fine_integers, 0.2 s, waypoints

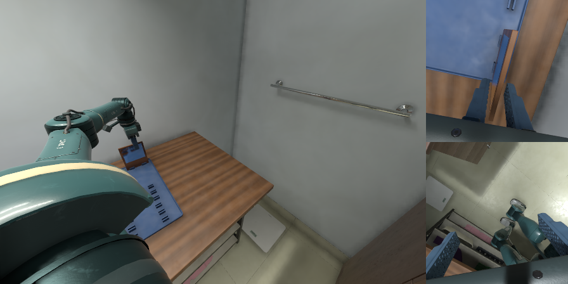R 370 -278 372, -1 -1 -100, -76 -65 1, 110. L 327 750 132, 0 0 -100, 24 97 0, 22. Base. Head 40 34. Camera 97 57 573, 63 53 -56, 64 -77 0
36999,-27790,37203,28417,-13190,-44,11000,32699,75032,13159,3758,31181,-8,2187,0,0,0,6987,5932

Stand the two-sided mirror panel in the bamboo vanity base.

36996,-27796,37198,28417,-13189,-43,11000,32699,75032,13159,3747,31180,-9,0,-12,1,0,6992,5938
